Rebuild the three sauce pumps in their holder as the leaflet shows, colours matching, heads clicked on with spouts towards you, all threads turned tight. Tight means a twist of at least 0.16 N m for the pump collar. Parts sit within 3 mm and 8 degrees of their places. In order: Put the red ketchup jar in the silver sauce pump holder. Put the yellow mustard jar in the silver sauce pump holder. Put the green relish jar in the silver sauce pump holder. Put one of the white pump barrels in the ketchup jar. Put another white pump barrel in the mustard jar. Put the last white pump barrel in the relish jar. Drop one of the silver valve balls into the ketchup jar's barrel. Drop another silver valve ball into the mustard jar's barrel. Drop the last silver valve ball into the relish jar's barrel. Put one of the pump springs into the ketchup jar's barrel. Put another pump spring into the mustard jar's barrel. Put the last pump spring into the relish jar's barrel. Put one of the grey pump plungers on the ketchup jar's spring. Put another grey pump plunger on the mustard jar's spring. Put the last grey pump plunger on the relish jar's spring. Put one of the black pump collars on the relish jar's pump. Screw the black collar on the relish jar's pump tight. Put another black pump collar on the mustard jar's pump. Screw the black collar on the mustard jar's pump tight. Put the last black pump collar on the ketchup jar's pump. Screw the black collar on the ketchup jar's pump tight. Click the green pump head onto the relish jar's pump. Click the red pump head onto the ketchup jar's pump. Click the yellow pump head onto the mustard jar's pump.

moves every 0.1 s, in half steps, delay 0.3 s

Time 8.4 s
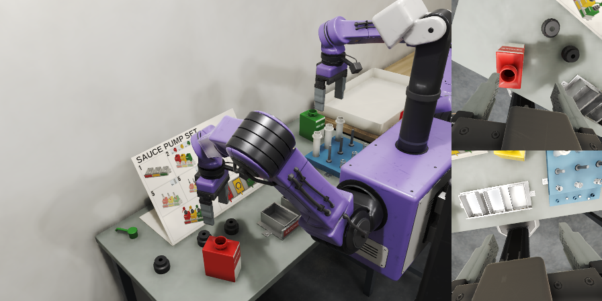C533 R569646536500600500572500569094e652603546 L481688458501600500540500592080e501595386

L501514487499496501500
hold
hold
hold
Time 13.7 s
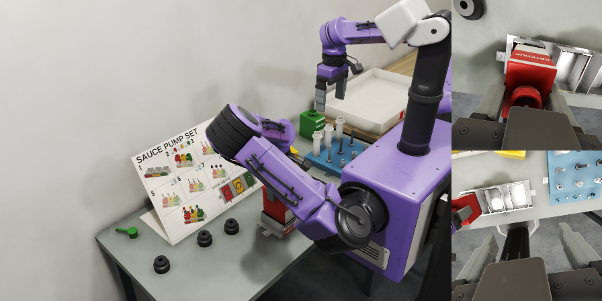C533 R569646536500600500572500569094e652604546 L527700497503600502574497567058e495603430

L496492502500502503500
L494480500497500506500
R497502503 L496478502
hold
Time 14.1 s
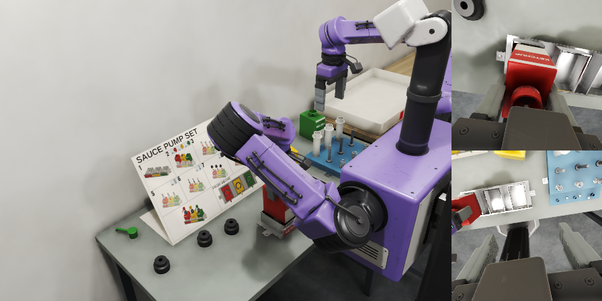C533 R570646536500600500572500569094e652603545 L527700497502600502574498567058e496602431

hold
hold
hold
hold
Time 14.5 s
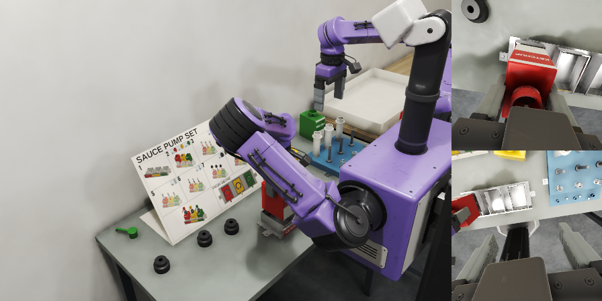C533 R569646536500600500572500569094e652603546 L526697497499600501574500567058e497600430

hold
L504508496499500499500
R501500499 L505516494
L505526494
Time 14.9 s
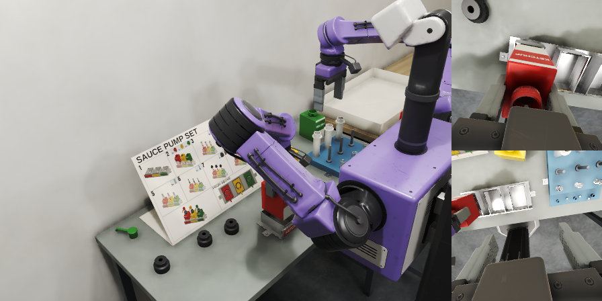C533 R569646536500600500572500569094e652603546 L526697498499600501574500567058e497600430

L503530497
L501532499e491514513
L501532499
L501532499
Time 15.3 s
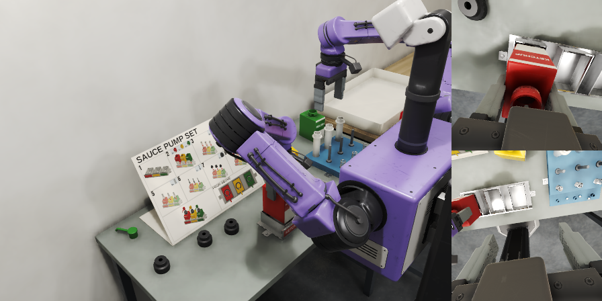C533 R569646536500600500572500569094e652603546 L527701497500600500574500567058e497601432

L500532500
L500530500
L500524500
L500516500
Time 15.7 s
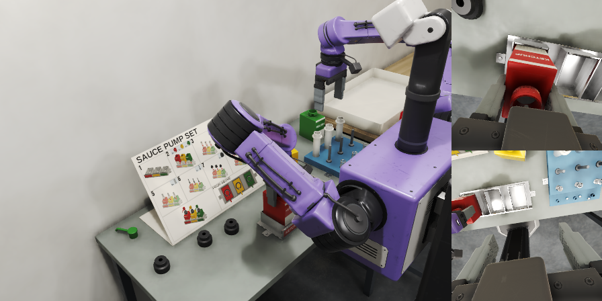C533 R569646536500600500572500569094e652603546 L527707496500600500574500567058e496604435

hold
hold
hold
hold
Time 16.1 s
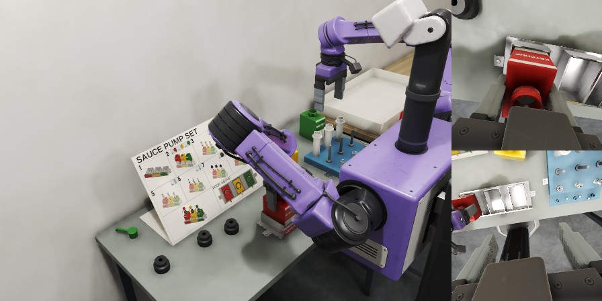C533 R569646536500600500572500569094e652603546 L527710497499600500574500567058e497605437

L500500500500500500500
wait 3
R488520511500486500497 L500500500500500500510
R476540521500470500493 L500496500
R458566535500454500500 L499474499499500499500
R449582543500442500500 L497444500
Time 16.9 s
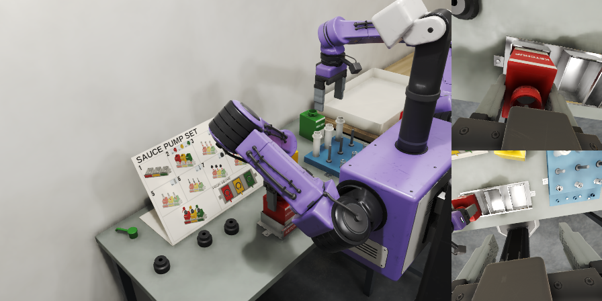C533 R569646537500600500571500570091e651603546 L527710497499600501574500567068e497604437

R443592549500436500500e447556544 L494412495500504497500e497472449
R443594549500432500496e446562543 L486392485500506500500e495470431
R443594549501434501500e447564538 L470388471500510500500
R442594547501434501497e448562531 L453396453500512500500
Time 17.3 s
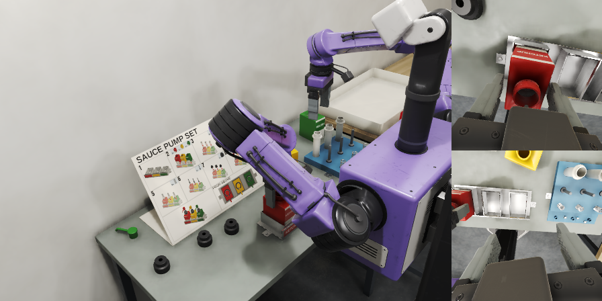C533 R561660544500600500545500590087e644610552 L526702496500600500574500567068e497601432

R442594547501434501500e448562526 L436414437499512499500
R440594549500432503500e446564521 L424432426499512499500
R440592549500432503500e447566517 L415452418497512500500
R445590547500436503500e448564513 L410468414499514501500
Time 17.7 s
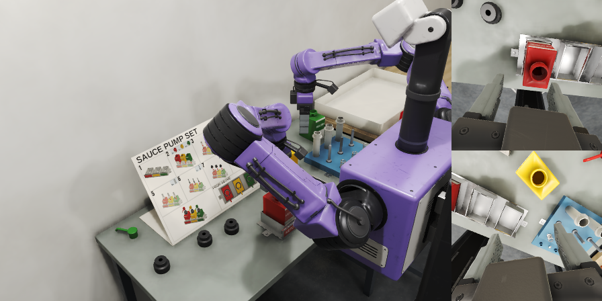C533 R551677552501600500505500600080e634621559 L519683490500600501578499562068e494598415

R454574539501446501500e454552507 L409484410499514501500
R465556530501460501500e468538503 L407494409497512500500
R480530517501476501500e480524501 L407504409497512500500e481580395
R491514508 L410508412497512500500e482596403
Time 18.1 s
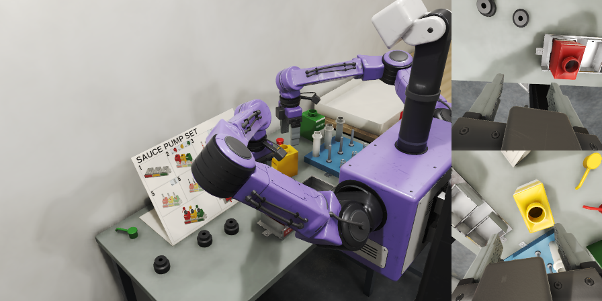C533 R542691560500600499470501595080e626630561 L506676477500600501582499557068e490602398

L425512425499510501500e486596423
L442510442499508501500e491582444
L466508467e496548472
L484504485e498522490
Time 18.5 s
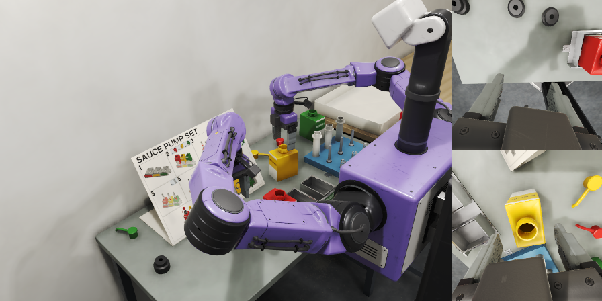C533 R538696563500600500457501590080e622635561 L490676461501600501587498550068e487616379

hold
hold
L500500500499500501500
R500502500
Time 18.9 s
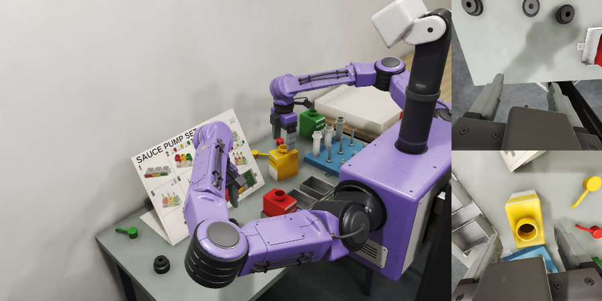C533 R538696563500600500457500590080e622635561 L484678456501600501588499548068e486627371

R500522500
R500546500500498500500
R500564500
R500566500
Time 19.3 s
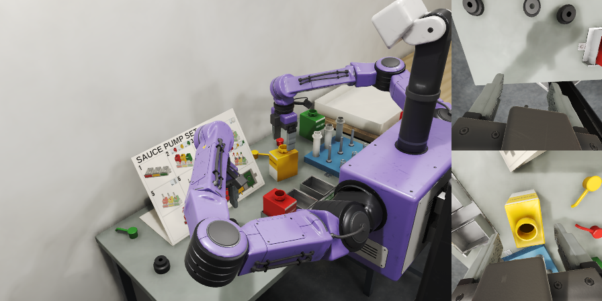C533 R538697563500600500457500590080e622635561 L484678456500600500588500548068e486626372

R500554500e497530503
R501538499500500500475
R501522499
hold
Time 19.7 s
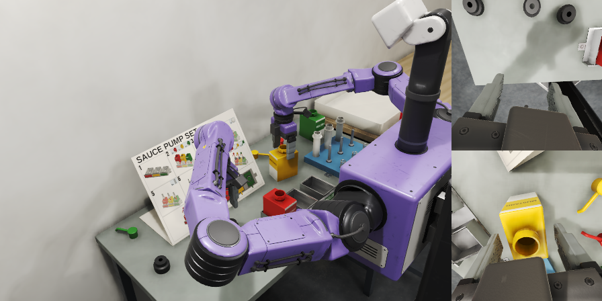C533 R538708563500600500456500590080e621640562 L484678456500600500588500548068e486626372

R500508500500500500496
R500502500
R501476499500506500500
R507446493500514500500
